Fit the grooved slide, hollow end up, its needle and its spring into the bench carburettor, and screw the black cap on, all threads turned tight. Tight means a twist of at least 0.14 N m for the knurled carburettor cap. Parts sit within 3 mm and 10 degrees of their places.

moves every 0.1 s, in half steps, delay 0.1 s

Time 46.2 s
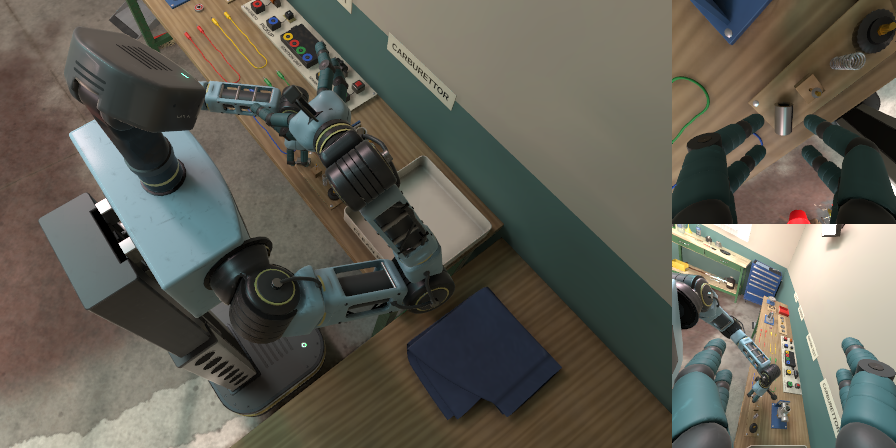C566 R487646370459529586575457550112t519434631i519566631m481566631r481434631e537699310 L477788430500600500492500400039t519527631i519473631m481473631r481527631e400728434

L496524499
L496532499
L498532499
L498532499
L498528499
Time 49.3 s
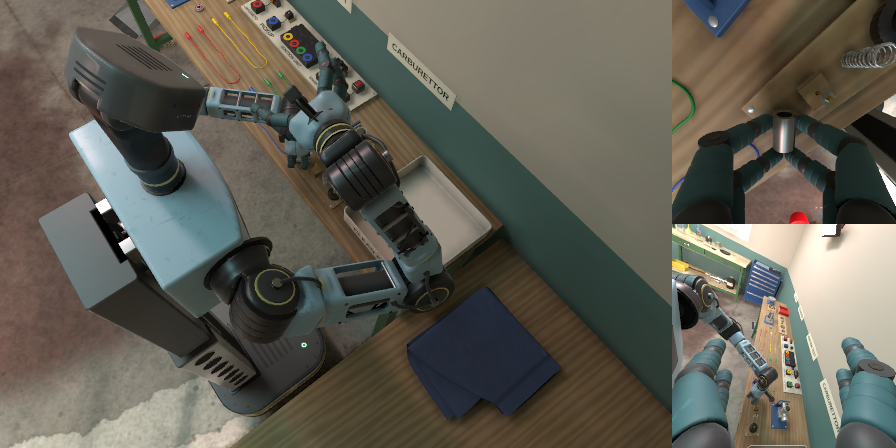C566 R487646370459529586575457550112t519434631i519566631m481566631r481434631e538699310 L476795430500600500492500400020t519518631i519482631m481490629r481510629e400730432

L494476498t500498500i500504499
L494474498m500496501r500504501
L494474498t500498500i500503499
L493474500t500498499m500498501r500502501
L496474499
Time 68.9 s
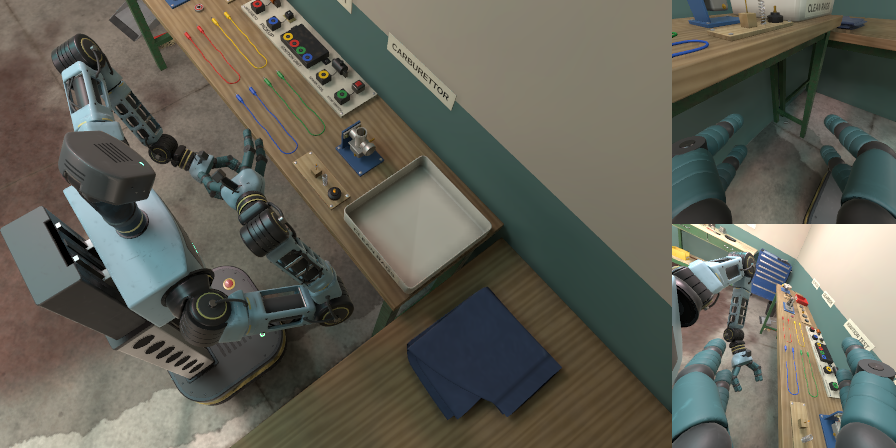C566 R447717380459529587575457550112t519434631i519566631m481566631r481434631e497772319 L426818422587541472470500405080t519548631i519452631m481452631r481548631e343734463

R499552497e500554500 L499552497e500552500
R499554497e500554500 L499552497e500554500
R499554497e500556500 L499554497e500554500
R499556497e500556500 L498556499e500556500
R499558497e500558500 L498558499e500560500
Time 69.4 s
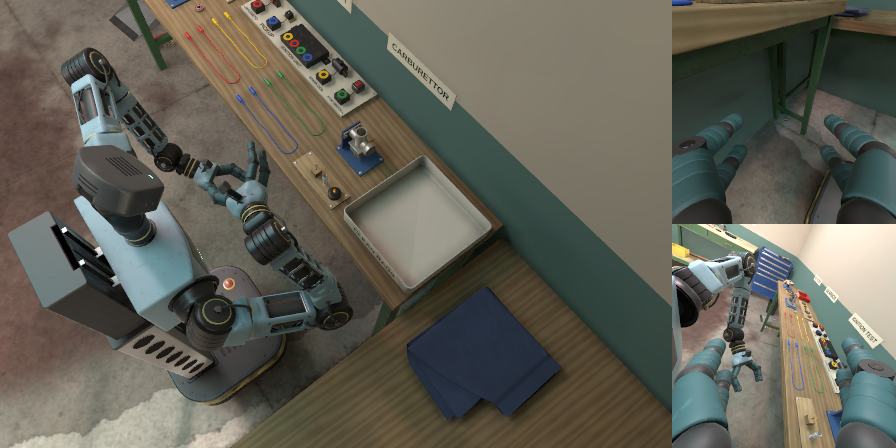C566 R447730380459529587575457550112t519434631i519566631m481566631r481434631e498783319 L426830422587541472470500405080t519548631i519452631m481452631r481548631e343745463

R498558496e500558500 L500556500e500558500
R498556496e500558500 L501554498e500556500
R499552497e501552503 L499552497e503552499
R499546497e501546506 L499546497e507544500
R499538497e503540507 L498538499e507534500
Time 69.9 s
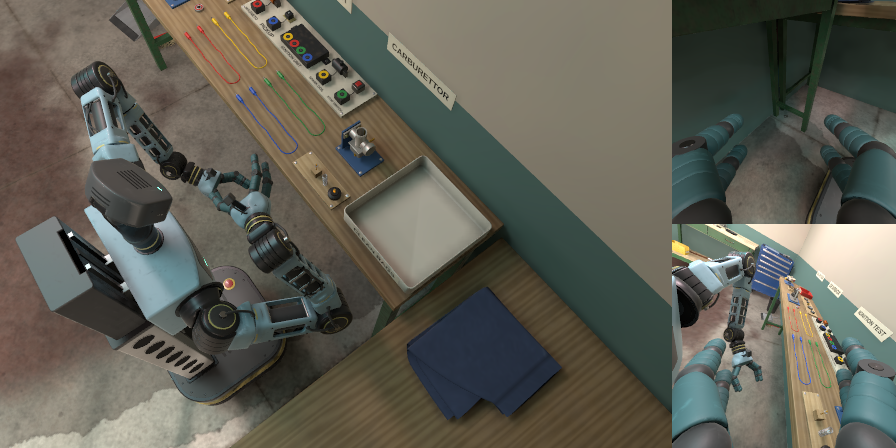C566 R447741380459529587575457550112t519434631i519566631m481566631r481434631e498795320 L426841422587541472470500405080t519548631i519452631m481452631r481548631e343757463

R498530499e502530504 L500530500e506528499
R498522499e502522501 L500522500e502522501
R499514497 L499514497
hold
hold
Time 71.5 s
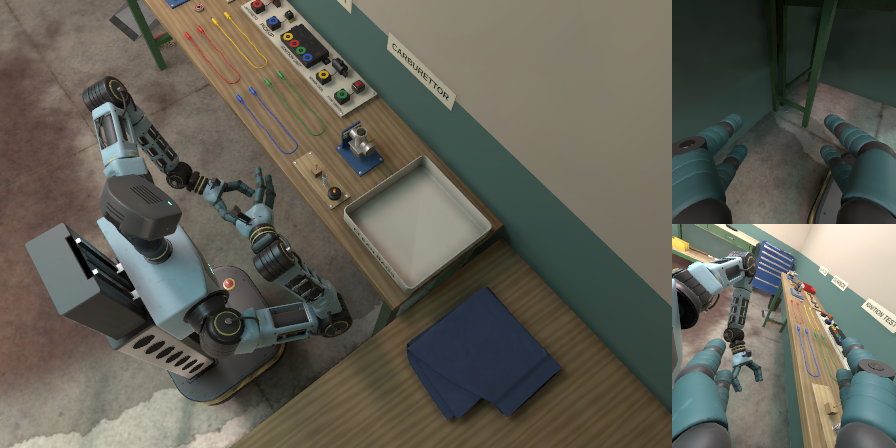C566 R447755380459529587575457550112t519434631i519566631m481566631r481434631e498809320 L426855422587541472470500405080t519548631i519452631m481452631r481548631e343770463

R499564497e496566495 L498564499e493570500
R499560497e498562496 L498560499e496562499
R499558497e498558499 L499556497e497558501
R499556497e498558499 L499556497e498558499
R498552499e500554500 L501552498e500552500
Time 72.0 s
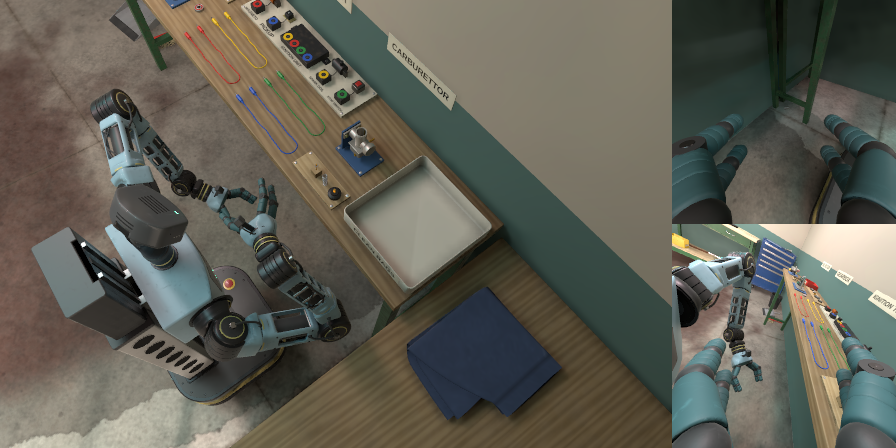C566 R447768380459529587575457550112t519434631i519566631m481566631r481434631e497822319 L426868422587541472470500405080t519548631i519452631m481452631r481548631e342784463

R498552499e500552500 L500552500e500552500
R498552499e500554500 L498552499e500552500
R499552497e500554500 L498552499e500552500
R499554497e500554500 L498552499e500554500
R499556497e500556500 L500554500e500556500
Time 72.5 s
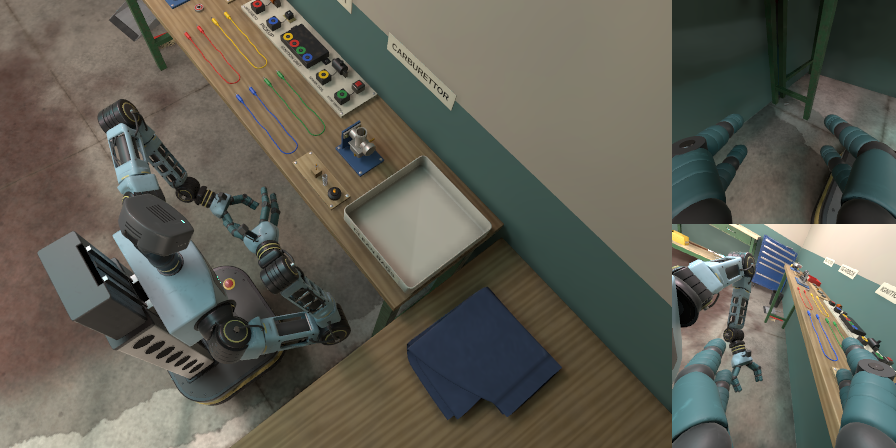C566 R447779380459529587575457550112t519434631i519566631m481566631r481434631e497833319 L426879422587541472470500405080t519548631i519452631m481452631r481548631e342795463

R499558497e500558500 L501558498e500560500
R499554497e500556500 L499556497e502556501
R499552497e500554500 L498552499e500554500
R498550499e500552500 L498550499e500550500
R498550499e500552500 L500550500e500552500
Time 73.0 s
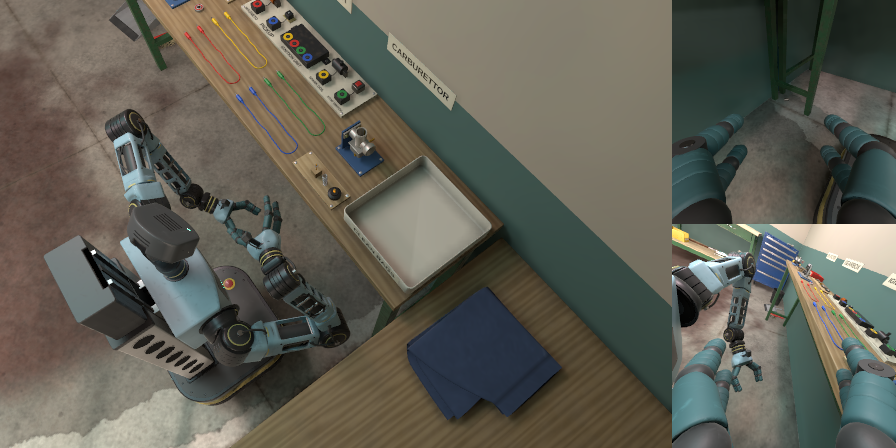C566 R447791380459529587575457550112t519434631i519566631m481566631r481434631e497844319 L426891422587541472470500405080t519548631i519452631m481452631r481548631e342806463

R498550499e500552500 L500550500e500552500
R499550497e500552500 L500550500e498552499
R499552497e500552500 L499550497e500552500
R499554497e500556500 L499554497e500556500
R499554497e500556500 L499554497e500554500
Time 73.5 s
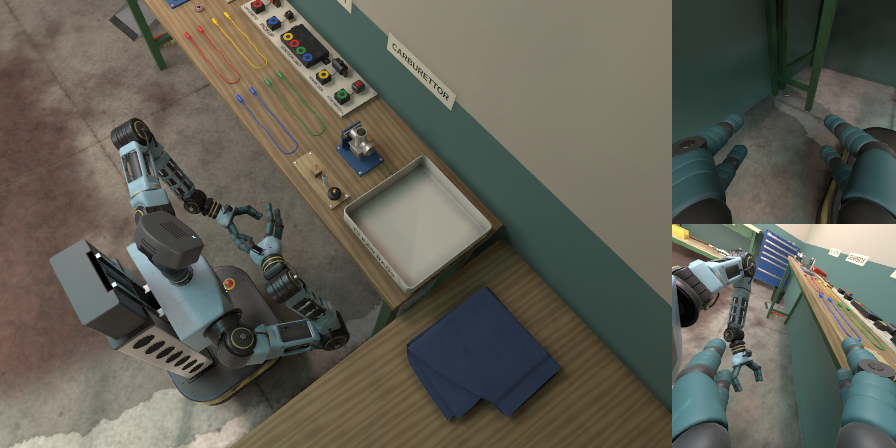C566 R447802380459529587575457550112t519434631i519566631m481566631r481434631e497855319 L426902422587541472470500405080t519548631i519452631m481452631r481548631e342817463

R499556497e500558500 L498556499e500556500
R498556499e500558500 L500556500e500556500
R500554500e500556500 L500554500e500554500
R500554500e500556500 L500554500e500554500
R499554497e500556500 L498554499e500554500
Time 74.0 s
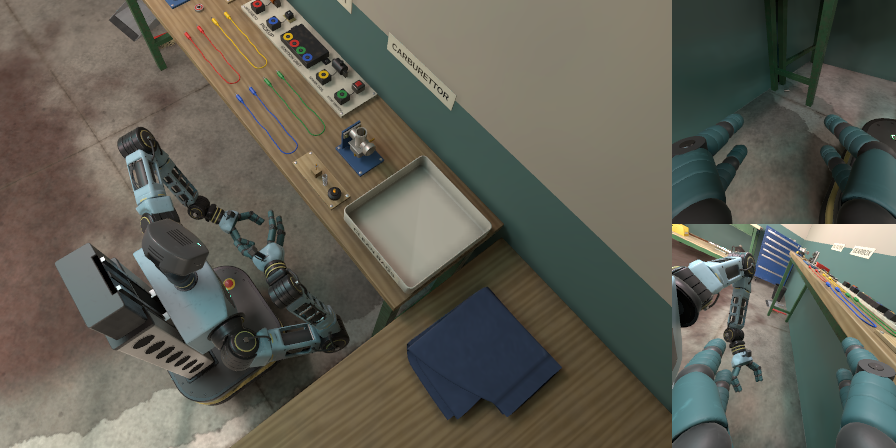C566 R447814380459529587575457550112t519434631i519566631m481566631r481434631e497867319 L426915422587541472470500405080t519548631i519452631m481452631r481548631e342829463

R499556497e500556500 L498554499e500556500
R499556497e498558499 L499556497e500558500
R498552499e500554500 L501552498e500554500
R498552499e500554500 L500552500e500554500
R498550499e500552500 L500550500e500550500
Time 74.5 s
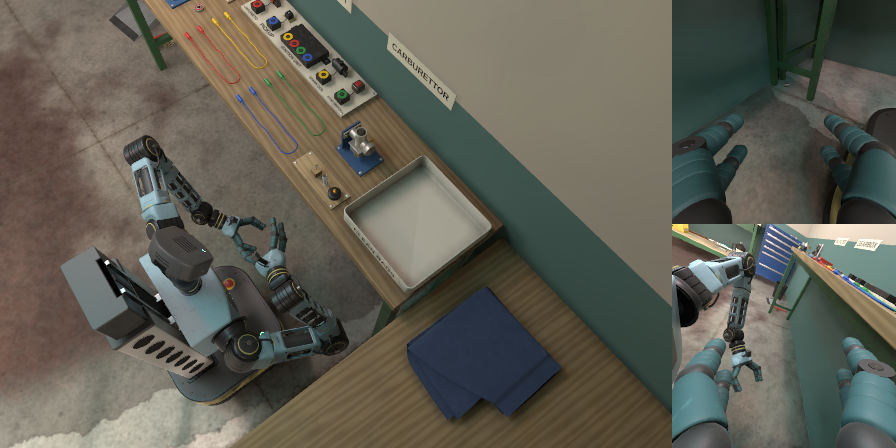C566 R447826380459529587575457550112t519434631i519566631m481566631r481434631e497878319 L426926422587541472470500405080t519548631i519452631m481452631r481548631e342841463

R499552497e500552500 L500550500e500552500
R499552497e500554500 L498552499e500552500
R499552497e500554500 L498552499e500554500
R501550498e500552500 L498550499e500552500
R500550500e500552500 L500550500e500552500
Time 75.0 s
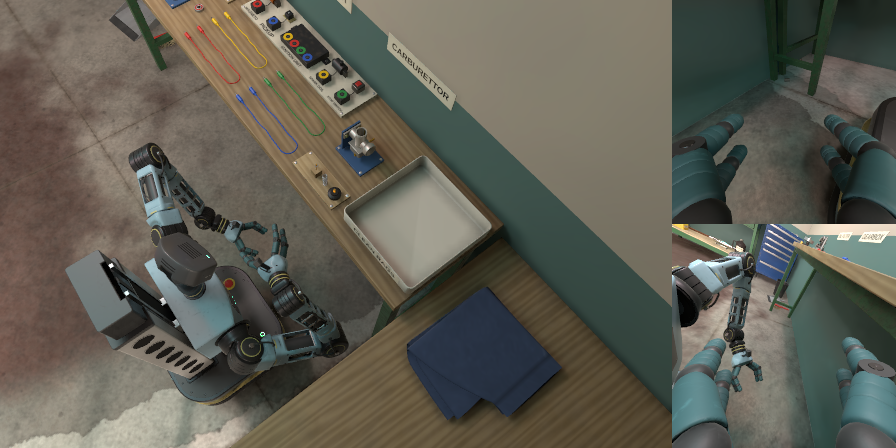C566 R447836380459529587575457550112t519434631i519566631m481566631r481434631e497889319 L426936422587541472470500405080t519548631i519452631m481452631r481548631e342851463

R498548499e500550500 L500548500e502548501
R498544499e502544501 L500544500e503542499
R499536497e504536505 L501536498e508532498
R501528498e504530505 L501528498e508524498
R499520497 L501518498
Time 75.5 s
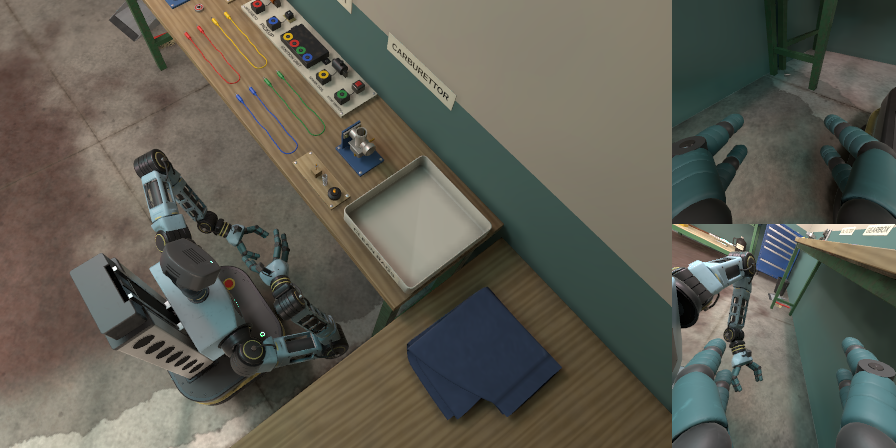C566 R447845380459529587575457550112t519434631i519566631m481566631r481434631e498898320 L426945422587541472470500405080t519548631i519452631m481452631r481548631e344860463

L500510500
R498506499
hold
hold
hold
R512512496t500503500i500497500m500497500r500503500
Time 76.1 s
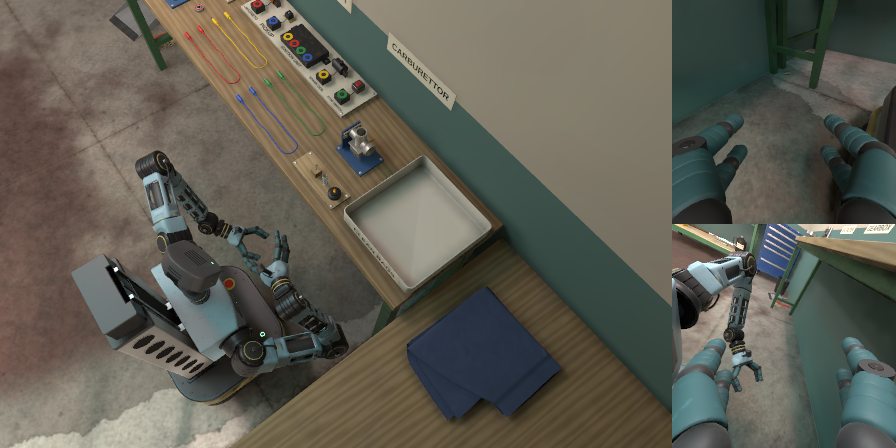C566 R447846380459529587575457550112t519434631i519566631m481566631r481434631e498899320 L426946422587541472470500405080t519548631i519452631m481452631r481548631e344861463

R527524492497502501500t500512500i500488500m500488500r500512500
R547544488495506504500t500512500
R562560486492508504500t500511500i500489500m500489500r500511500
R574576482491508503500t500511499i500490499m500490499r500510499
R582588478489508505500t500511500i500489500m500489500r500511500e457586435
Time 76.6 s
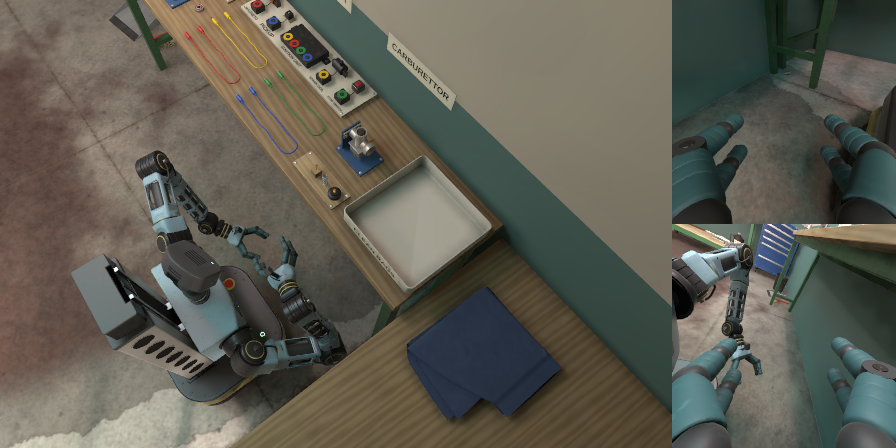C566 R455854378461531587578460549088t519448631i519553631m481553631r481447631e494910312 L426946422587541472470500405080t519548631i519452631m481452631r481548631e344861463

R584596474489510505500t500511500i500489500m500489500r500511500e446586433
R582602470489512505500t500512500i500488500m500488500r500512500e436582434
R576604469489512505500t500512500i500489500m500489500r500511500e431572435
R567602468489510505500t500512500i500489500m500489500r500511500e428564438
R556592470491510503500t500505500i500489500m500489500r500511500e433550449
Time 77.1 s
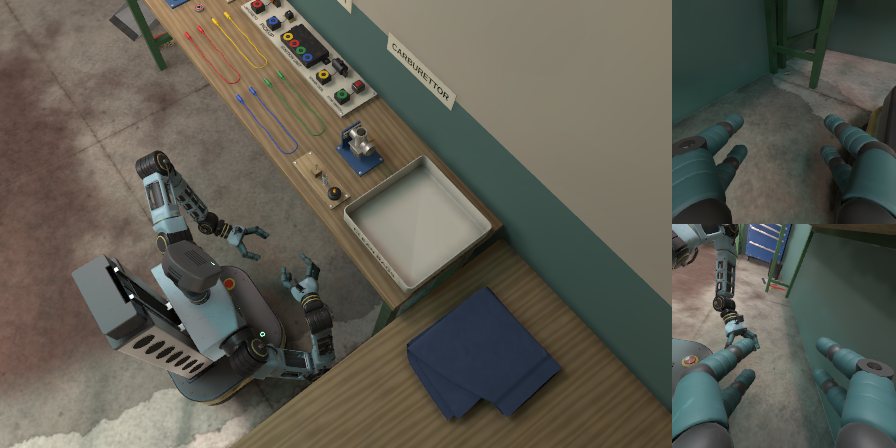C566 R473874373466535587582466546053t519467631i519537631m481537631r481463631e481927298 L426946422587541472470500405080t519548631i519452631m481452631r481548631e344861463

R545582472492508502500t500504500i500495500m500495500r500505500
R538578472492508502500t500501500
R536582471492508502500t500507498i500492498m500492498r500508498
R536594464491510503500t500501500i500498500m500498500r500502500
R537606459489512505500t500505499i500491498m500491498r500509498
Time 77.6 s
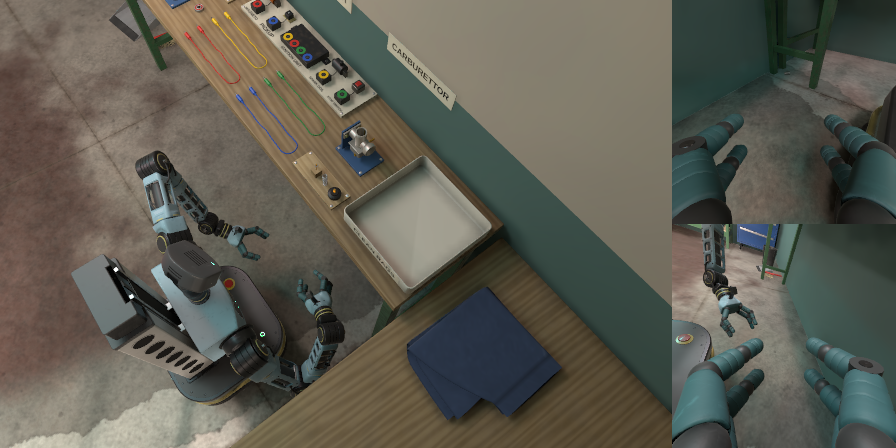C566 R483894366471539587586471542035t519475630i519526631m481526631r481474631e467935289 L426946422587541472470500405080t519548631i519452631m481452631r481548631e344861463

R531614453488514507500t500498501i500501501m500501501r500499501e404530460
R523616451488514507500i500502500m500502500r500498500e401526465
R513608451489514505500
R505598456491512506500i500502500m500502500r500498500
R500586460492512504500
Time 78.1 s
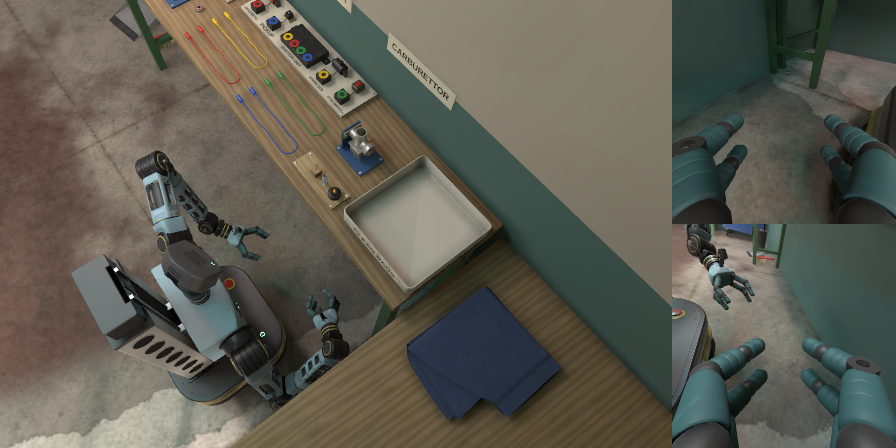C566 R488917357477543587591478535037t519473631i519527631m481527631r481473631e447940281 L426946422587541472470500405080t519548631i519452631m481452631r481548631e344861463

R497580462492512504500
R494586458489514505500
R495596453488516507500
R493602450490518508500
R494602448490520508500
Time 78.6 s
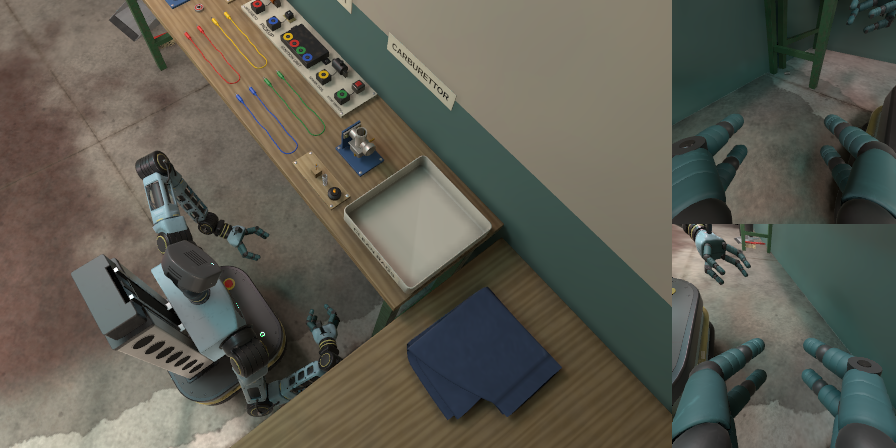C566 R487936348484548586595484526037t519473631i519527631m481527631r481473631e430940277 L426946422587541472470500405080t519548631i519452631m481452631r481548631e344861463

R495592453490520508500
R499582458490518508500
R504578462491520506500e455492506
R509582458493522507500e462494511
R519594453492524509500e471496512
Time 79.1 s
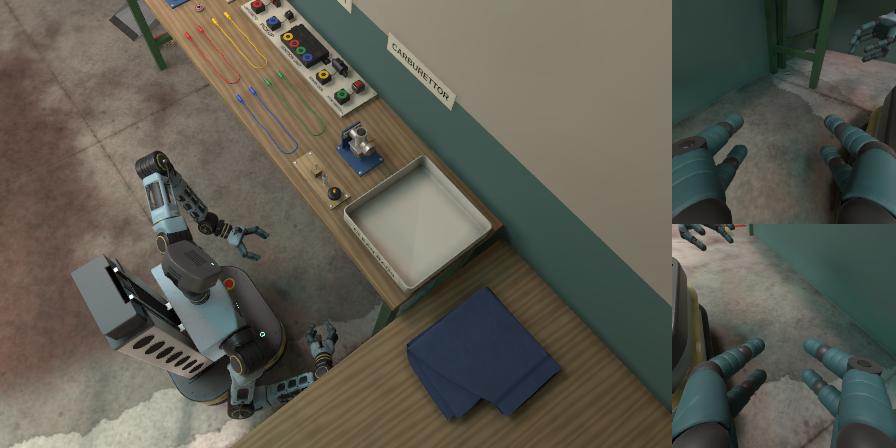C566 R488955338494552585599490513037t519473631i519527631m481527631r481473631e417937277 L426946422587541472470500405080t519548631i519452631m481452631r481548631e344861463

R527604448492526509500
R535610447492528509500
R540610447493528510500
R539602452494526508500
R536590457496522507500
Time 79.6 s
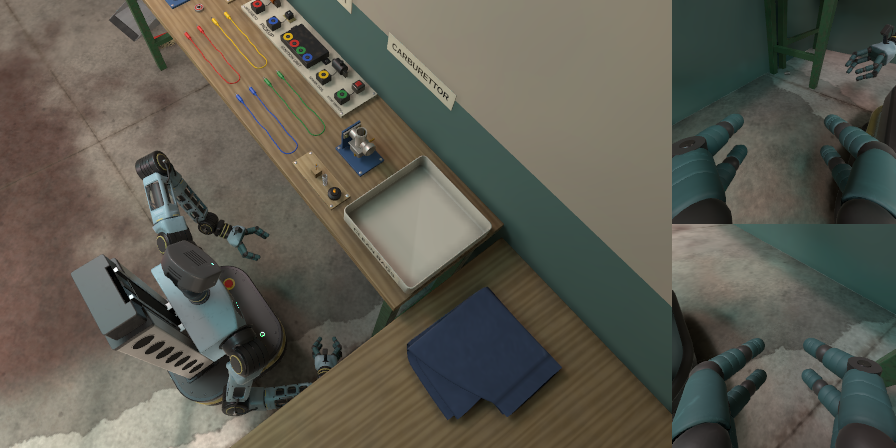C566 R495975329505555583600497496037t519473631i519527631m481527631r481473631e416938279 L426946422587541472470500405080t519548631i519452631m481452631r481548631e344861463

R529568467495518504500
R523548477496514502500
R513526487
hold
R501504498
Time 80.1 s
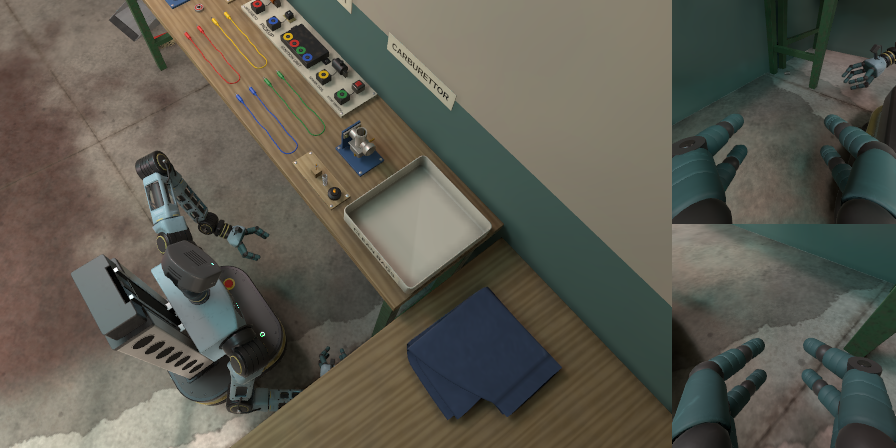C566 R500987323512557581599500485037t519473631i519527631m481527631r481473631e419939280 L426946422587541472470500405080t519548631i519452631m481452631r481548631e344861463

hold
hold
hold
B501497500
B505488500
B511476500
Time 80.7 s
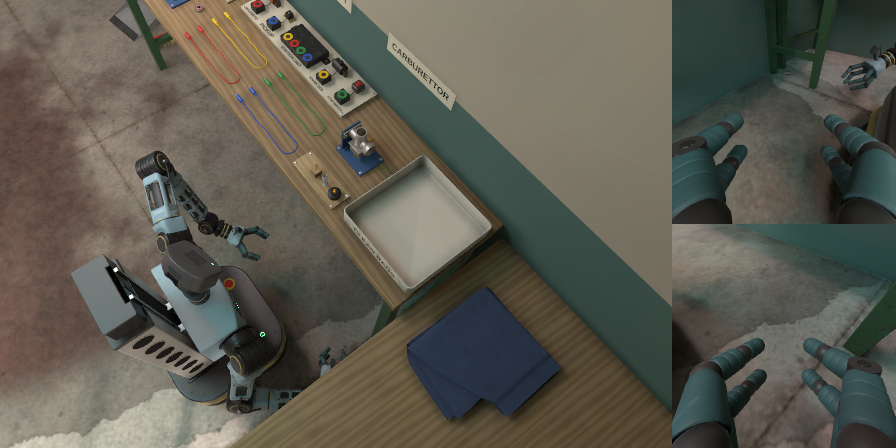C566 R501987322513557581599499485037t519473631i519527631m481527631r481473631e421939279 L427946421587541472470500405080t519548631i519452631m481452631r481548631e345861461

B517464500
B521454500
B523448499
B524445499
B524446499
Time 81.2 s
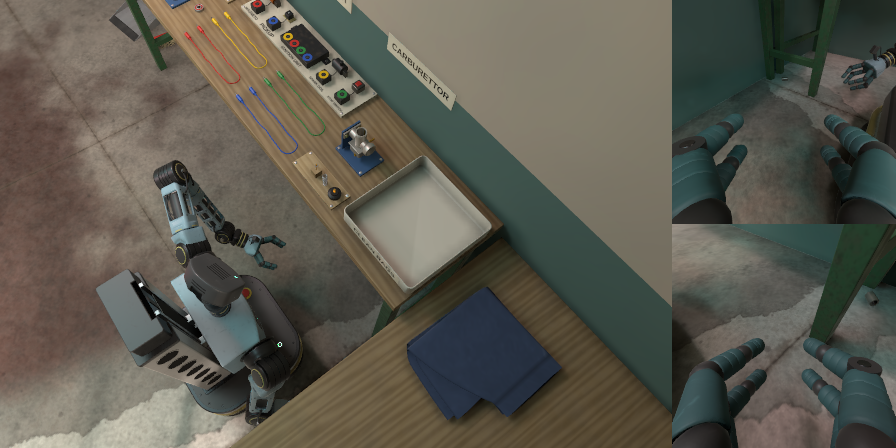C566 R523987310513557581599499485037t519473631i519527631m481527631r481473631e444939265 L449946409587541472469500405080t519548631i519452631m481452631r481548631e369861448

B523449500
B520455500
B516464500
R500498500500500500500 B511476500
B505488500
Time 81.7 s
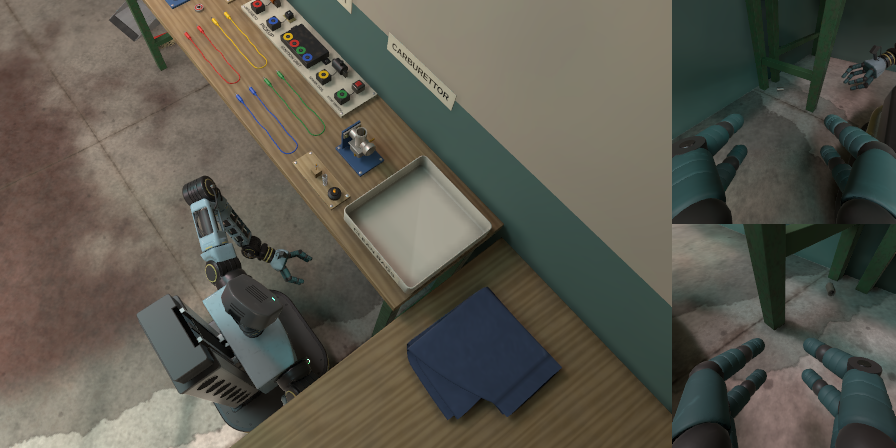C566 R546988296513557581599500485037t519473631i519527631m481527631r481473631e465939253 L472946395587541472469500405080t519548631i519452631m481452631r481548631e391861436

B507497500
B519501500
B534501500
B546500500
B551500500
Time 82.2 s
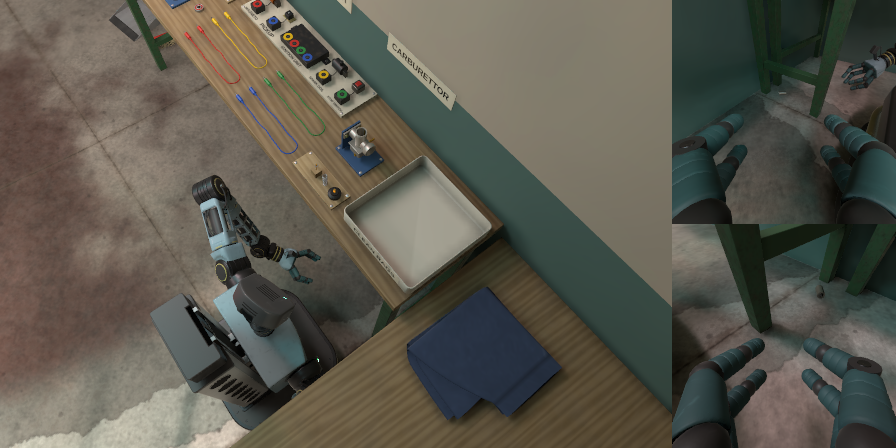C566 R555987301513557581599500485037t519473631i519527631m481527631r481473631e476939260 L482946400587541472469500405080t519548631i519452631m481452631r481548631e402861443

B548500500
B538500500
B523500500
hold
hold
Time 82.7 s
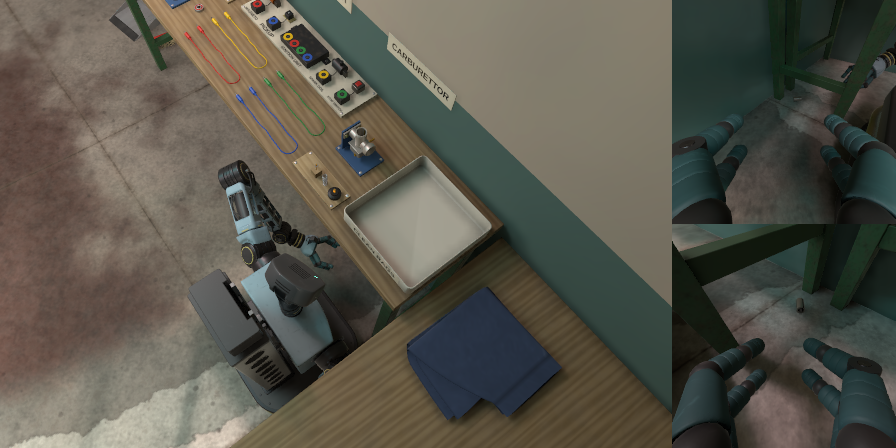C566 R572988313512557581599500485037t519473631i519527631m481527631r481473631e490939271 L498947412587541472469500405080t519548631i519452631m481452631r481548631e416861453

L498498499
hold
hold
hold
R507504512
R512508525
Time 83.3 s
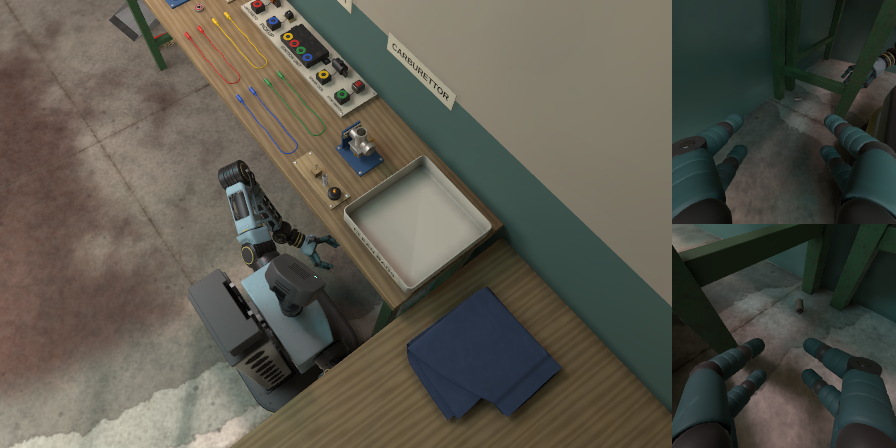C566 R571987313513557581599500485037t519473631i519527631m481527631r481473631e490939270 L498946412587541472469500405080t519548631i519452631m481452631r481548631e415861453

R522514543
R532520557497500501500
R537524570
R543526576e548512510
R542528581497502501500e555506496
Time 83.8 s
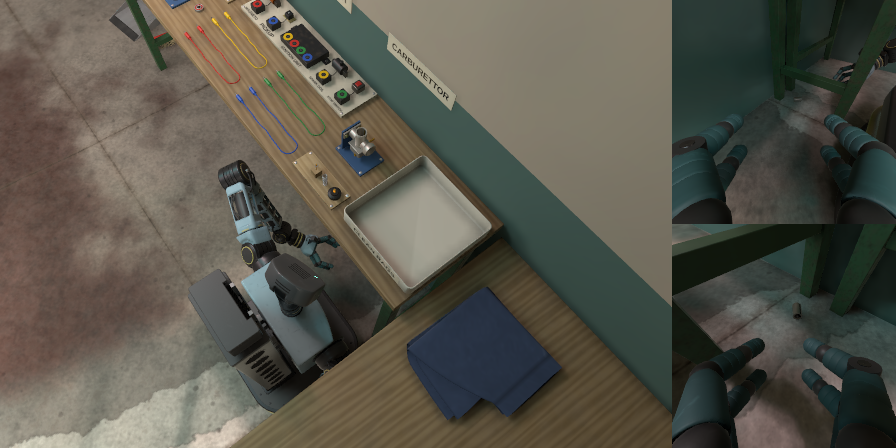C566 R577991324512558581599500485037t519473631i519527631m481527631r481473631e497942275 L498946412587541472469500405080t519548631i519452631m481452631r481548631e415861453

R542528581e564500487
R542528581497502501500e566500498
R541528580496500499500e563504518
R536530576
R528532574
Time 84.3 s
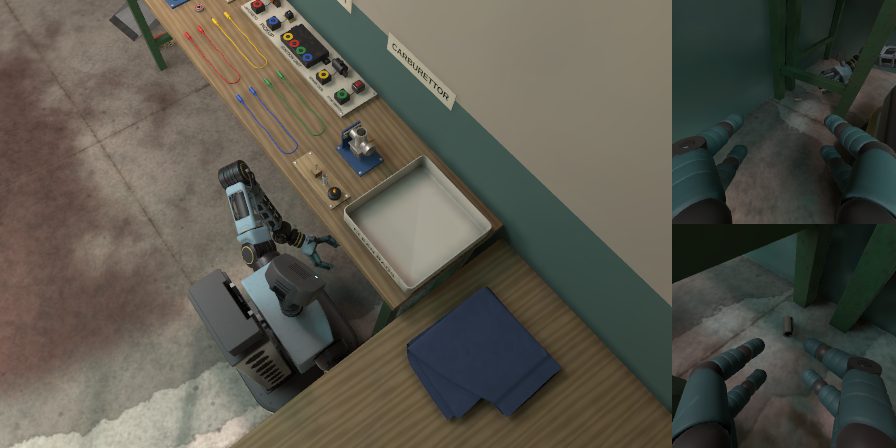C566 R587998343512560579599500485037t519473631i519527631m481527631r481473631e511943276 L498946412587541472469500405080t519548631i519452631m481452631r481548631e415861453

R518532570e538506537
R511532563e534502528
R507528550e527500520
R503524538500502500500
R499514523
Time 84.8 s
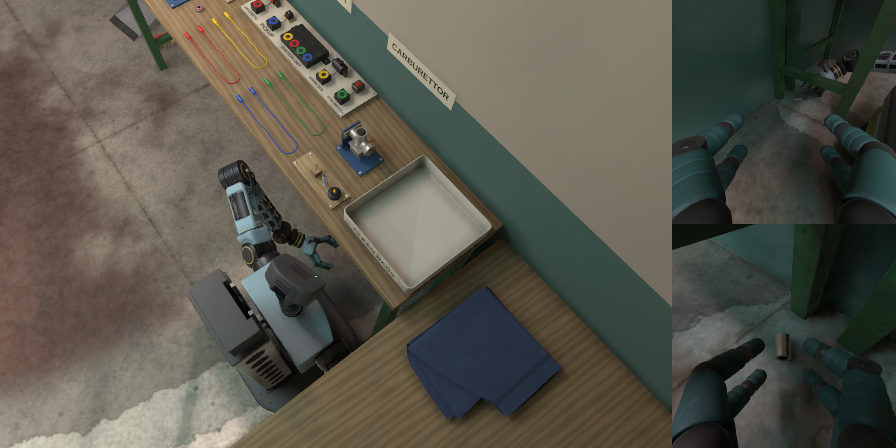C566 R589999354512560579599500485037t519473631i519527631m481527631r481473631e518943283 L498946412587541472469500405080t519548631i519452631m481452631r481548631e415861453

R499506512
hold
hold
hold
R501506510
R503512521
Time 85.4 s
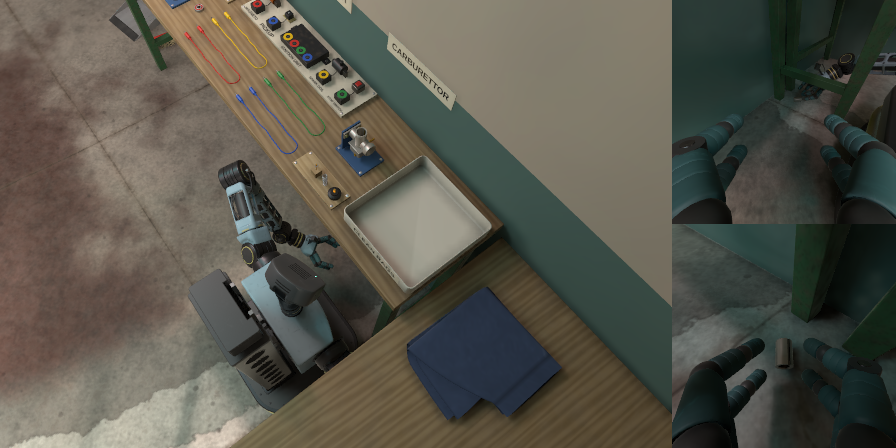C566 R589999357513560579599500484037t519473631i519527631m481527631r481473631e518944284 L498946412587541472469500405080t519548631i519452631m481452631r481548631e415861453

R504518527
R504520527
R504520522
R504516519
R501510513
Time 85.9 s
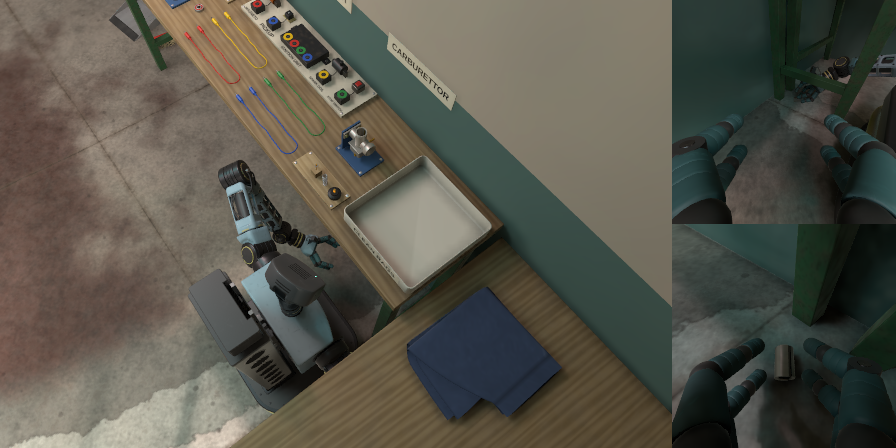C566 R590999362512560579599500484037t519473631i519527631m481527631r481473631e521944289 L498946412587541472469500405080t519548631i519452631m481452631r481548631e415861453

hold
hold
R500500500
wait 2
Rt500512500i500489500m500489500r500511500
hold
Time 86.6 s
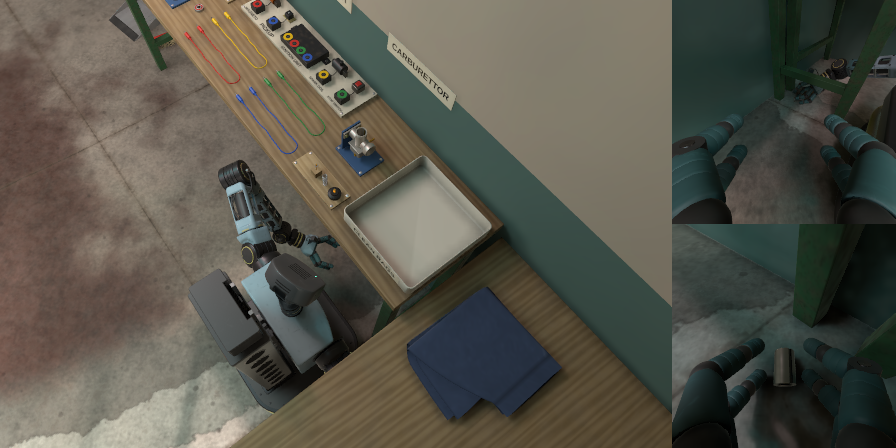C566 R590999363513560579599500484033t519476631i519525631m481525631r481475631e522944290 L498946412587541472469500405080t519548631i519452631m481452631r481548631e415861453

Rt500502500i500498500m500498500r500502500
Rt500505498i500492498m500492498r500508498
Rt500509496i500487495m500486495r500514495
Rt500512496i500483494m500482494r500518494
Rr500516494
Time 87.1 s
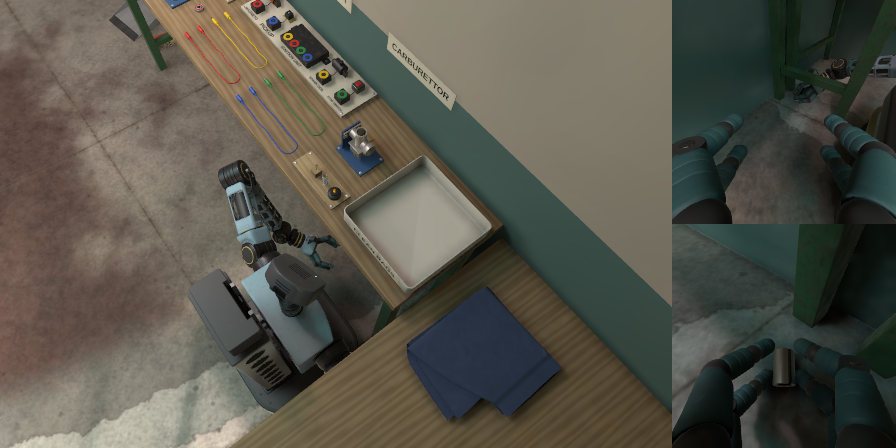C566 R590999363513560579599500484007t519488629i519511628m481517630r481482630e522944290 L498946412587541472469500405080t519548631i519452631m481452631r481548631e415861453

Ri500494498
hold
Rt500496502i500506503m500494498r500507498
Rt500494502i500509503m500497499r500504499
Rt500496501i500506502m500494498r500506498
R501496496t500502499i500497499m500488496r500512496
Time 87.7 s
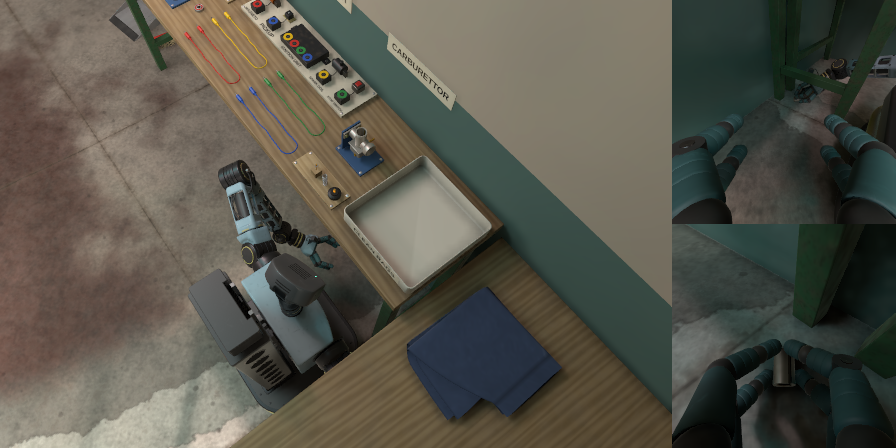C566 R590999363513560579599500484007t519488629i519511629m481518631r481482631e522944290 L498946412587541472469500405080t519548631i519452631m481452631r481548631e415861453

R498492484t500506497i500491496m500484494r500516494
R497490469t500505498
R495492449t500503499i500495498
R497494436
R497498426t500496502i500506503m500493498r500506498
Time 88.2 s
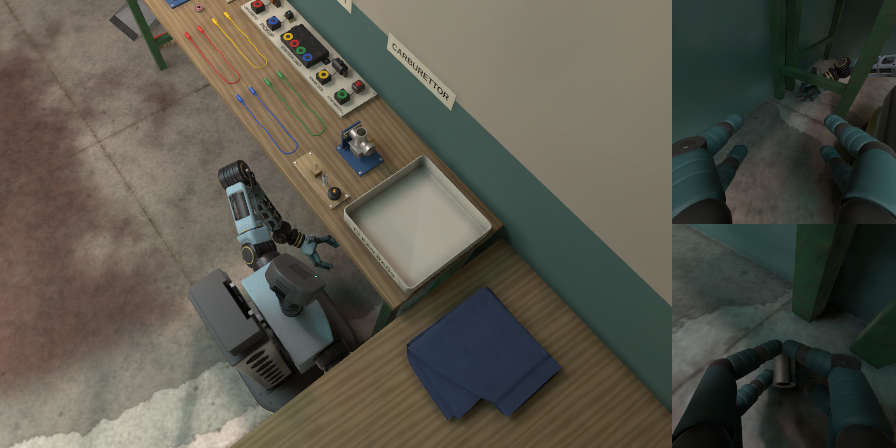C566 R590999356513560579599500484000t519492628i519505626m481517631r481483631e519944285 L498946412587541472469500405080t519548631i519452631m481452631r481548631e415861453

R497500421t500494502i500508503m500496499r500504499
R498498420t500496502i500505502m500494498r500506498
R497498421t500503499i500497498m500487495r500513495
R496498423t500506498i500491496m500484494r500516494
R497498433
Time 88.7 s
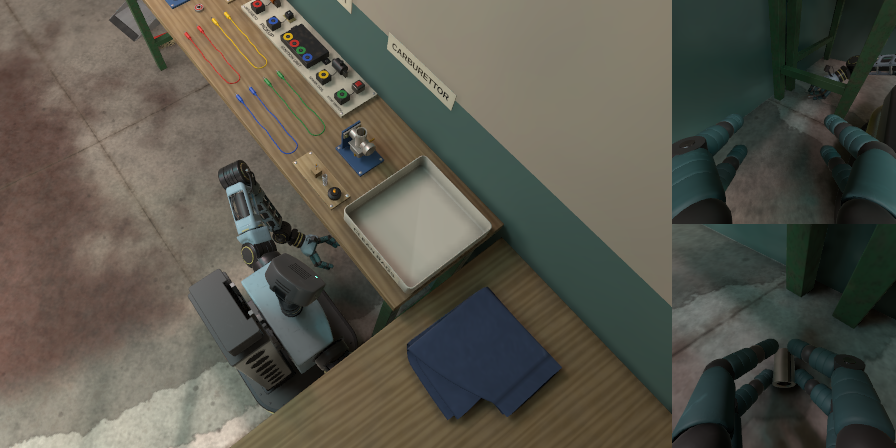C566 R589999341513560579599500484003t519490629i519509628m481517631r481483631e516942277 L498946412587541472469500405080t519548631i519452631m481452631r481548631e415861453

R498498448i500495498
R499500466t500493503i500510505m500498501r500502501
Rr500503501
Rm500497500
Rm500495500r500505500
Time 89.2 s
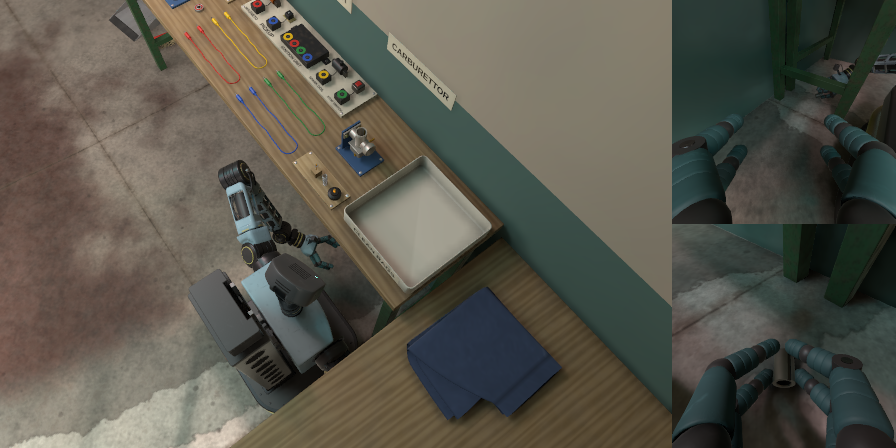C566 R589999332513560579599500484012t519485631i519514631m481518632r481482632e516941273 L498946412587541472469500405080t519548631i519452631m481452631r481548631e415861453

Rm500494499r500506498
Rr500506498
Rm500493498r500507498
Rr500507498
R500498500m500492497r500507497
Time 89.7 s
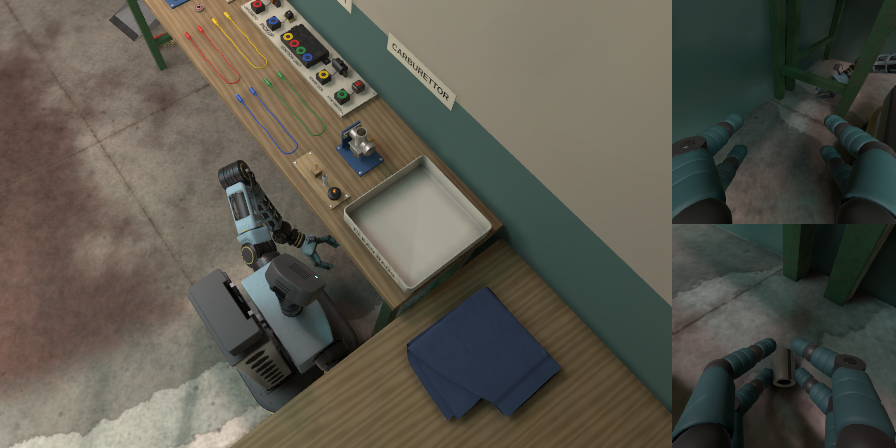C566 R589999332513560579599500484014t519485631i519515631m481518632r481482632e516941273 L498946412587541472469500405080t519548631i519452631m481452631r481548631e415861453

R500490500r500508497
R499482502m500491497
R501476503m500491497r500509497
R499474504
R501474506m500490496r500510496
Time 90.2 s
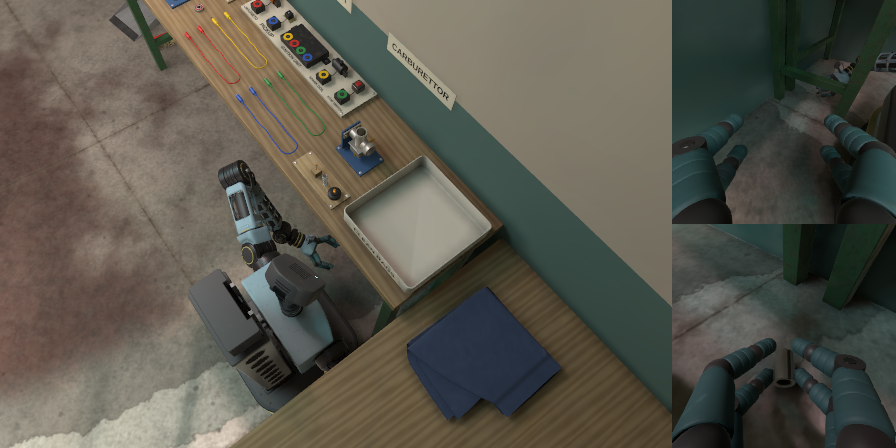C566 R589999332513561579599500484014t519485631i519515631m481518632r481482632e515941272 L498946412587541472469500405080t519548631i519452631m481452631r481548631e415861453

R501474506
R501474503m500489496r500511496
R501476503
Rm500489496
Rm500488496r500512496
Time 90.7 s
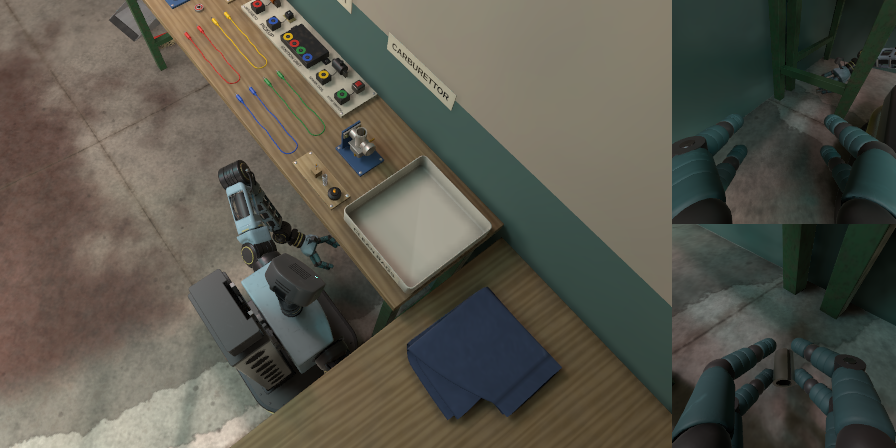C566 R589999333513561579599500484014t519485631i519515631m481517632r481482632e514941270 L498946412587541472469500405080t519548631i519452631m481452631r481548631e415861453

R500496500
Rm500488495r500513495
Rm500487495
Rr500514495
R500500500m500486495
R500502500
R500504500r500515495
R500506500m500485495
